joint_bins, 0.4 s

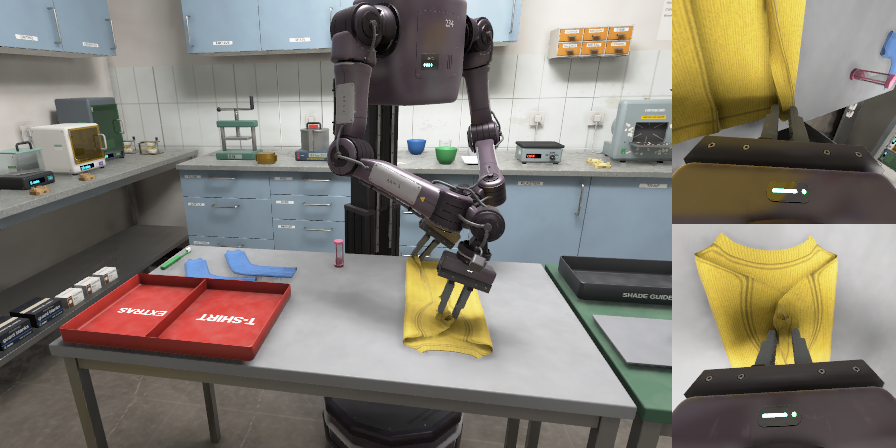R joints 4 12 -16 75 -21 -90 83, 406 -246 33, -17 -27 -95, -71 -63 31, 21. L joints 4 14 -54 79 -69 -39 66, 151 -59 32, -43 -38 -82, -61 -55 58, 13. Torso joints 930. Base. Camera 903 -929 509, -76 57 -32, 61 79 -2

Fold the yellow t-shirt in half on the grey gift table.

133 126 124 125 130 125 129 98 130 130 131 131 121 128 133 84 128 128 128 128
